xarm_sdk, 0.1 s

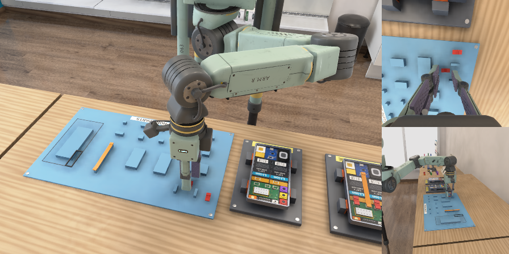R 670 35 894, 0 0 -100, 100 7 0, 28. Camera 1108 159 1433, -73 -20 -66, -26 97 0
arm.set_servo_cartesian([669.8, 34.9, 893.9, 180.0, -0.2, 94.1])
arm.set_gripper_position(199)

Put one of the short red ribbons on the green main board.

arm.set_servo_cartesian([669.8, 34.9, 885.9, 180.0, -0.2, 94.1])
